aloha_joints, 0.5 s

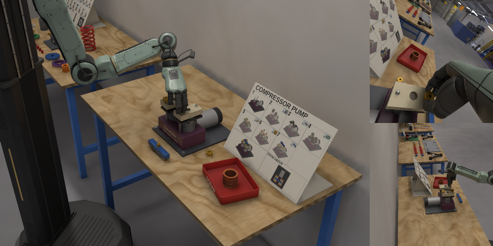R joints -34 8 100 -39 -107 83, 516 149 188, 1 0 -100, 48 -88 0, 18, tips 20 37 148, 31 74 149, 8 74 149, -13 51 67. Torso joints 829. Base. Camera 1029 -1315 1103, -27 80 -54, 95 31 -1
[-0.602, 0.148, 1.743, -0.680, -1.872, 1.457, 0.16, 0.020, 0.037, 0.148, 0.031, 0.074, 0.149, 0.008, 0.074, 0.149, -0.013, 0.051, 0.067, 0.829, 0.000, 0.000, 0.000]

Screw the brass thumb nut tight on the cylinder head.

[-0.599, 0.167, 1.719, -0.683, -1.907, 1.492, 0.19, 0.020, 0.035, 0.148, 0.031, 0.077, 0.149, 0.008, 0.076, 0.150, -0.013, 0.052, 0.067, 0.829, 0.000, 0.000, 0.000]
